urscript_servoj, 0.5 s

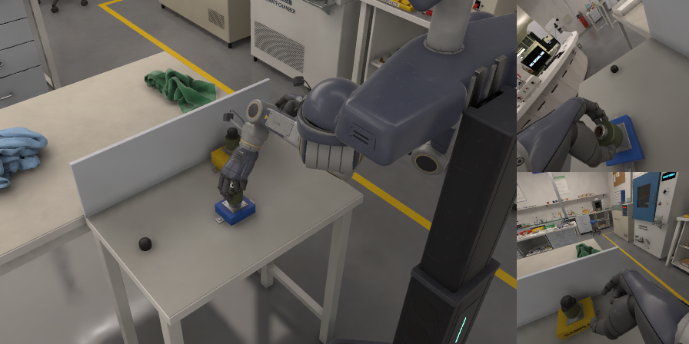R joints 29 17 -45 87 0 -43 74, 605 -105 173, 42 58 -70, 81 -59 0, 29, tips 15 16 124, 15 77 125, 7 44 74, -10 40 66, -22 39 59. L joints -51 49 66 51 -79 -92 110, 496 128 86, 0 -1 -100, 22 -98 0, 40, tips 16 -18 124, 24 -72 125, 6 -72 125, -10 -40 60, -21 -40 55. Torso joints 736. Base. Camera -431 804 1119, 59 -49 -64, -64 -77 0
servoj([0.5022, 0.2909, -0.7928, 1.5135, 0.0045, -0.7501, 1.2853]) # right
rq_move(178) # right
set_thumb([0.015, 0.016, 0.124]) # right
set_index([0.015, 0.077, 0.125]) # right
set_middle([0.007, 0.044, 0.074]) # right
set_ring([-0.010, 0.040, 0.066]) # right
set_little([-0.022, 0.039, 0.059]) # right
servoj([-0.8865, 0.8535, 1.1457, 0.8904, -1.3772, -1.6094, 1.9178]) # left
rq_move(150) # left
set_thumb([0.016, -0.018, 0.124]) # left
set_index([0.024, -0.072, 0.125]) # left
set_middle([0.006, -0.072, 0.125]) # left
set_ring([-0.010, -0.040, 0.060]) # left
set_little([-0.021, -0.040, 0.055]) # left
set_torso([0.736])
set_base([0.000, 0.000, 0.0000])

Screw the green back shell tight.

servoj([0.5013, 0.2925, -0.7926, 1.5117, 0.0048, -0.7500, 1.2863]) # right
set_little([-0.021, 0.039, 0.059]) # right
servoj([-1.2412, 0.4586, 1.1660, 1.4240, -0.9182, -1.1955, 0.9269]) # left
rq_move(189) # left
set_thumb([0.017, -0.040, 0.119]) # left
set_index([0.023, -0.061, 0.123]) # left
set_middle([0.006, -0.061, 0.121]) # left
set_ring([-0.010, -0.041, 0.057]) # left
set_little([-0.021, -0.041, 0.052]) # left
set_base([0.000, 0.000, 0.0001])
